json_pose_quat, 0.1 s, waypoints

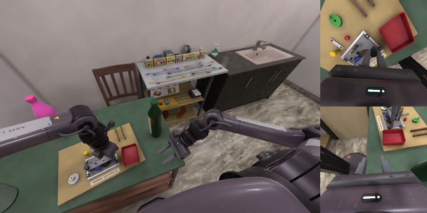R 321 -132 91, 1 77 -64, 100 -1 0, 40. L 433 94 75, 0 -1 -100, -71 -70 0, 18. Base. Camera 129 -33 667, 62 -27 -73, -40 -92 0
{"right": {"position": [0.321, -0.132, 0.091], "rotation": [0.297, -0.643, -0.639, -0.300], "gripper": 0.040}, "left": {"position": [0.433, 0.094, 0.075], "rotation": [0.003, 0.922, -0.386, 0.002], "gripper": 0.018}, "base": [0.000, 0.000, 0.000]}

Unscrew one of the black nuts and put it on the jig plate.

{"right": {"position": [0.321, -0.131, 0.091]}, "left": {"position": [0.433, 0.094, 0.077], "rotation": [0.001, 0.998, -0.057, 0.003], "gripper": 0.010}}
